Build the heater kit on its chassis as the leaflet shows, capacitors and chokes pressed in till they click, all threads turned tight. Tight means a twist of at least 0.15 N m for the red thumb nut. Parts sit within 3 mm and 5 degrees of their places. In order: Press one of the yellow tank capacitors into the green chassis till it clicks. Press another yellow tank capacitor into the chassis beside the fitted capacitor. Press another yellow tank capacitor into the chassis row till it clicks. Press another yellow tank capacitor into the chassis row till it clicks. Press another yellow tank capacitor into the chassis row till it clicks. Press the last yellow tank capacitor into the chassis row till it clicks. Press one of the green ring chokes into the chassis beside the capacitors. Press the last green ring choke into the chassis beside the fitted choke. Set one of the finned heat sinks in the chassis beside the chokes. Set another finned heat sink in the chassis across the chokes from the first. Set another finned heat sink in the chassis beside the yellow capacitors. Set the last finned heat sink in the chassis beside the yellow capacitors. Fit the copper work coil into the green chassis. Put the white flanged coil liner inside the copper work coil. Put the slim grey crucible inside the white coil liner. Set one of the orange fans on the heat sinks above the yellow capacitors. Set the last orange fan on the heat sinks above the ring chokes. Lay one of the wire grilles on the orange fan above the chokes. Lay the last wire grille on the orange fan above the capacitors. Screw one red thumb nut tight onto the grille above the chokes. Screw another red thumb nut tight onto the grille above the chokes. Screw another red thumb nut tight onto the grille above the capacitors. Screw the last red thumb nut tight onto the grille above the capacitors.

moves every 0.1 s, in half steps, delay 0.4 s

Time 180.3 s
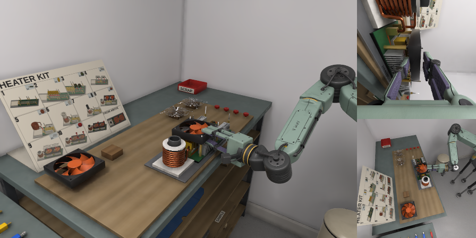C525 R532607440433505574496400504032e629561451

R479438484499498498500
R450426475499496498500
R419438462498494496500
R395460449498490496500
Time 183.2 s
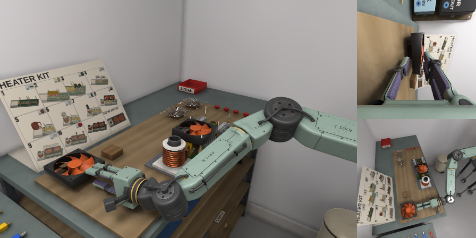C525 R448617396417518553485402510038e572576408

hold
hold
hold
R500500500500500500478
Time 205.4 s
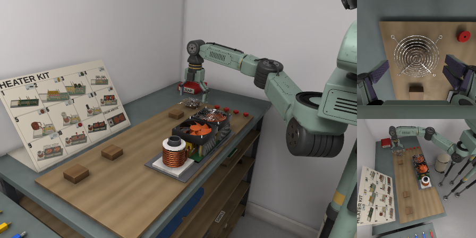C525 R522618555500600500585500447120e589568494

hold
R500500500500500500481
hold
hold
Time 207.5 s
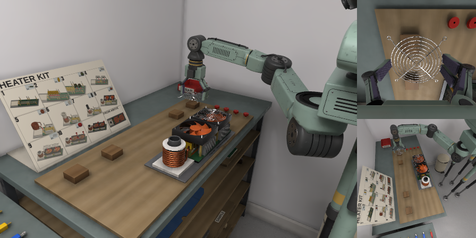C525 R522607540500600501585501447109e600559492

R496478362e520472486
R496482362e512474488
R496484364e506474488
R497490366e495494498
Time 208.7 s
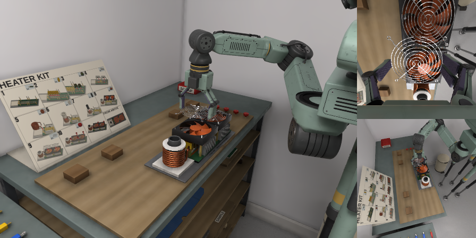C525 R520597461500600501585501447109e605548488

R500500500
hold
hold
hold
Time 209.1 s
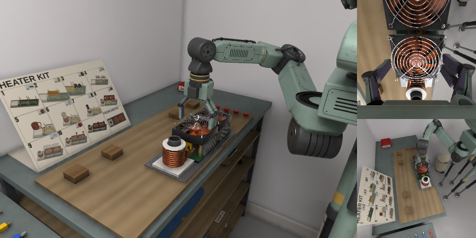C525 R520601454500600501585501447109e602553490

R499508498
R497516499
R498522501
R500518500
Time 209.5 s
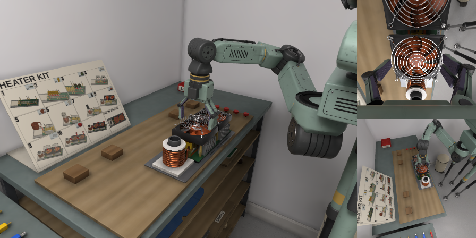C525 R520601455500600501585501447109e602553490

R502512499
hold
R500500500
hold
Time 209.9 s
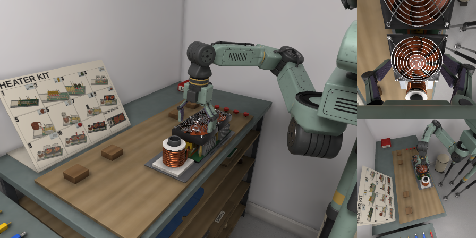C525 R520604455500600501585501447109e602554491

R500500500500500500510
hold
hold
hold
hold
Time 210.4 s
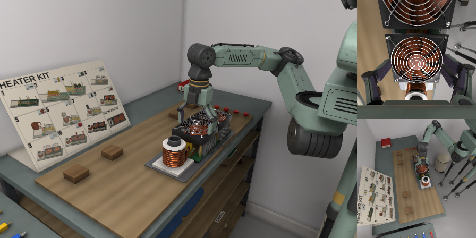C525 R520605454500600501585501447110e602555491

hold
R500486500
R500472500e499484494
R500466500e501480493
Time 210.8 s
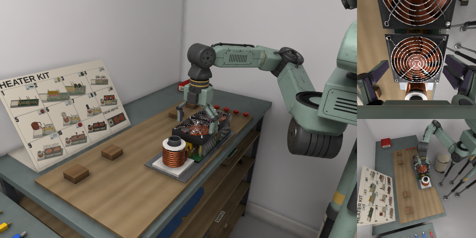C525 R520605454500600501585501447120e602555491

R500468500e499484494
R500480500e498492496
Re499496498
hold
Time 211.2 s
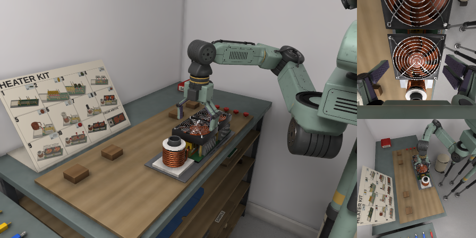C525 R520600454500600501585501447120e602552490

hold
R506488508500498500460
R513476518500494500460
R534474543500486500460
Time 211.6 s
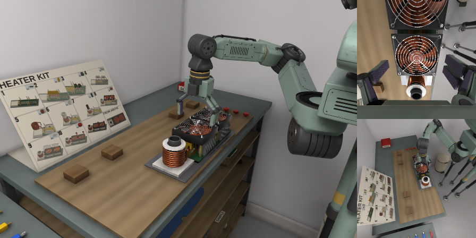C525 R520598454500600501585501447120e602551489

R556482566500480500460e567528501
R573492587500476500460e590528492
R580498597499472498460e601516480
R583506598499472498460e602500466
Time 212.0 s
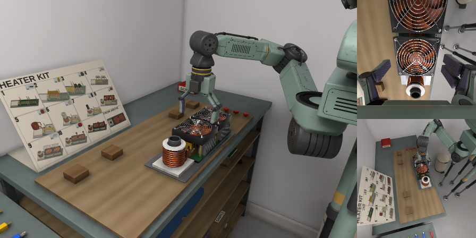C525 R523594458500600501587501451106e606553490

R583510598500472500460e595500463
R583514598502472499466e585494459
R583518598502470499500e570508466
R581520599502470499500e561504466
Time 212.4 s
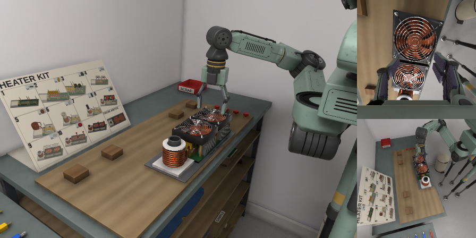C525 R539594477500600500595500468070e626557486

R581522599500470500500e552512470
R580524597502472499500e542518477
R580530597502472499500e535506476
R578536593501472497500e529508482
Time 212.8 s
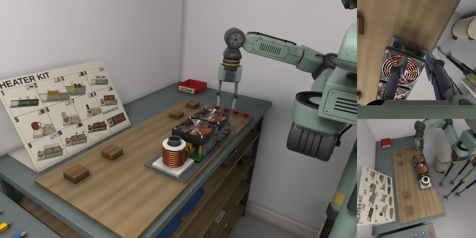C525 R555597497499600500599501488036e642558479

R577540590502472499500e522520490
R564544578502476499500e515534499
R551546564502482499500e510532502
R530540539502488499500
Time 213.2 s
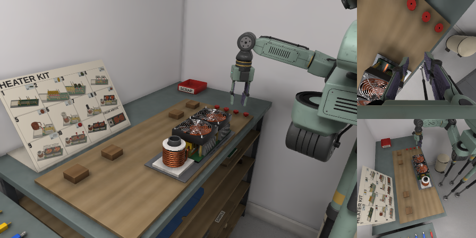C525 R572603517500600499600500508036e649560474

R514532520502494499500
R503518507
hold
hold
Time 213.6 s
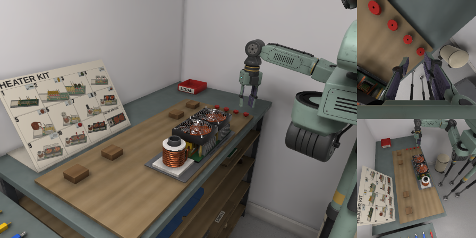C525 R583612530500600499598500521036e652567474

hold
R500514500
R502530499
R502538499
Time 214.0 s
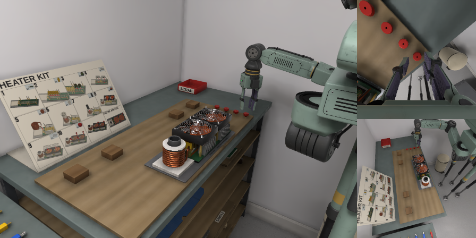C525 R584614531500600500597500522036e652568474

R500532500e503514501
R500518500e502504499
R500508500
hold
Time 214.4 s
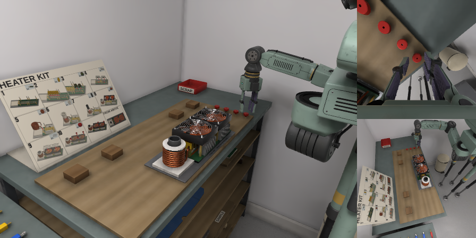C525 R584619531500600500597500522036e653571474

hold
R500498500500500500477
hold
hold
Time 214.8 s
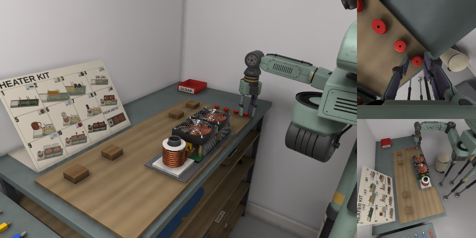C525 R584621531500600500597500522036e653572474

hold
hold
hold
hold
hold
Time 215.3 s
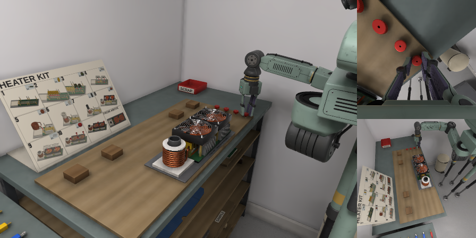C525 R584621531500600500597500522023e653571474

hold
hold
R500484500
R497466499500498500500
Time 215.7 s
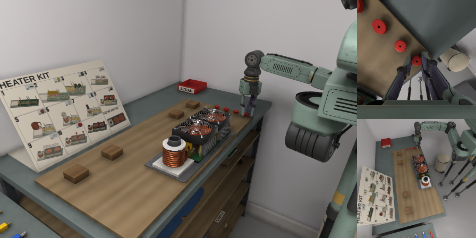C525 R584621531500600500597500522022e653571474

R481450489500490500500
R463442478500482500500e483468506
R440440463500468500500e471464514
R421440452500458500500e461468521
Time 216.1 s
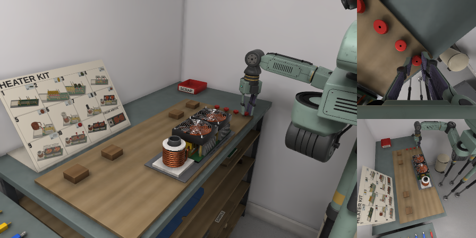C525 R584618531500600500597500523022e653570474

R411448445500454500500e451476528
R405452442500452500500e445476529
R405458442498450501500e441478529
R404462440498450501500e434478530
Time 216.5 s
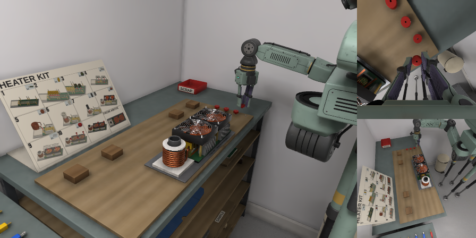C525 R573606524500600501591500542022e647564477

R405468442500450500500e433486530
R405474442500452500500e427486529
R414482446500456500500e432490524
R431492458498464501500e443496519
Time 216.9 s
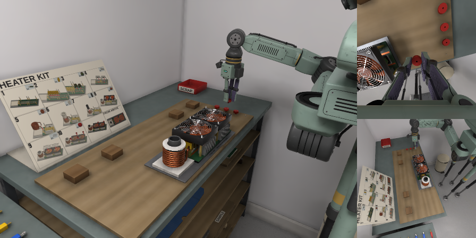C525 R553597512500600500571500571022e635559482

R454506473498474501500e464504513
R474514484498486501500
R489514492
hold
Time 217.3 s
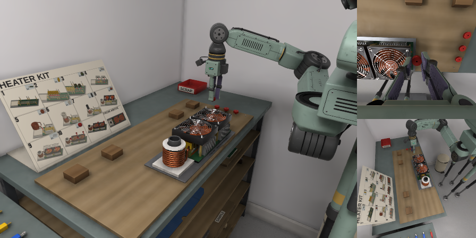C525 R536593501501600501546499589022e621557488

hold
hold
R501506502
R502514504
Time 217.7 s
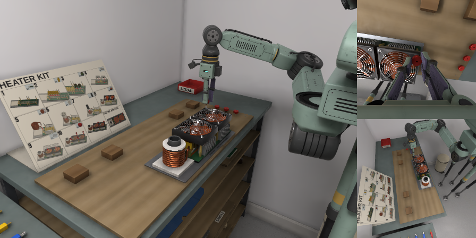C525 R532595499500600500540500592022e619558489

R502518504
R501516502503498501500
hold
R500504500500500500500
hold
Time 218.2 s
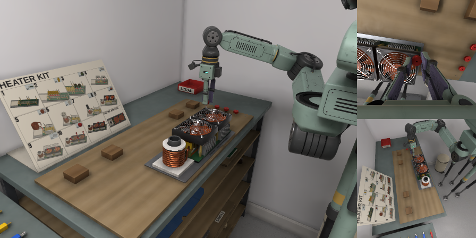C525 R533597500500600500540500592022e619559489

hold
R501502502500524500500
R501502502500552500500e504482494
R499502503500584500500e506468488
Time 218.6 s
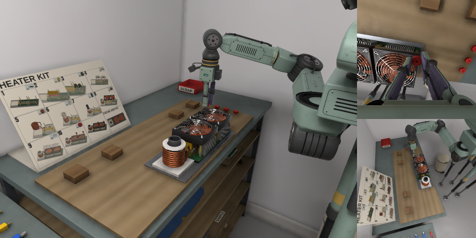C525 R533598499500600501540499592022e620560489

R499502503500610500500e506460484
R499502503500626500500e505458482
R499502503501628502500
R501500502501628502500e504486494
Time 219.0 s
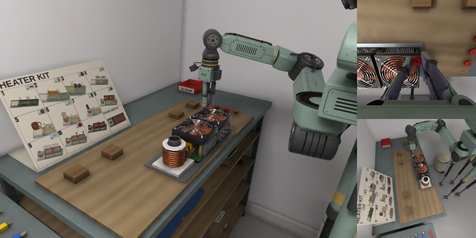C525 R533598499500600501566500575022e620557488

R502500504500628500500
R502500504500628500500e500502500
R502500504501626502500
R502500504501626502500e503504501
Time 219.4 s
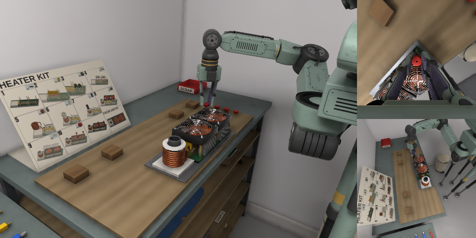C525 R532598500500600501600500497022e621550485

R501500502501626502500
R503500501500628500500e503502501
R503500501500628500500e502508504
R503500501502628499500e503504501
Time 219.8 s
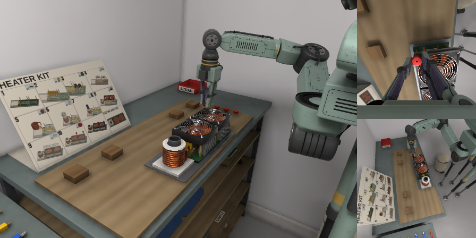C525 R532598500500600500560500420022e621550485

R503500501502626499500e502500499
R503500501500626500500e503496496
R503500501500628500500e502500499
R502500499500626500500e501496497
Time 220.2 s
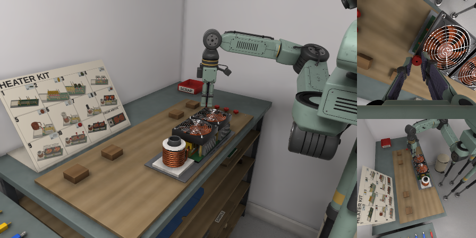C525 R533598500500600500475500403022e621550485

R502500499500628500500e501504502
R502500499500626500500
R502500499500628500500e501504502
R500500500500628500500
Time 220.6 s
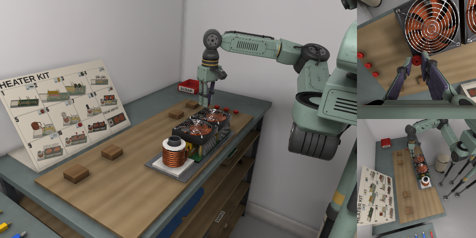C525 R533598500500600500409500459022e621550485

R500500500500628500500e499506503
R500500500502628499500
R500500500502620499500
R500500500500576500500
